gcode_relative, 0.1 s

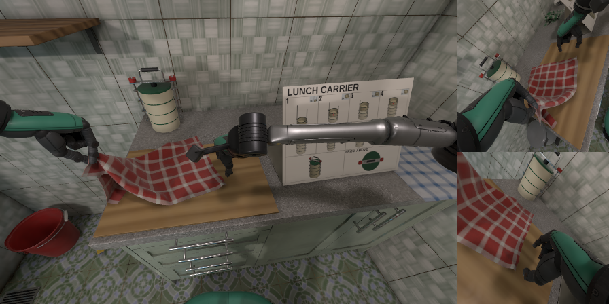R 438 13 994, 3 1 -100, 93 37 4, 33, tips 15 19 124, 15 91 127, 6 43 73, -10 41 65, -21 39 59. L 362 303 1101, -1 -2 -100, -88 48 0, 0, tips 8 -46 121, 18 -50 124, 7 -46 62, -11 -43 55, -22 -42 51. Base. Head 0 40. Camera 114 0 1364, 72 0 -69, 0 -100 0

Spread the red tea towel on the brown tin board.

T1 G91 G1 X0.4 Y1.5 Z-2.0 A0.0 B0.0 C0.0 S31.0
T1 M100 (index) 0.0 -4.1 -0.2
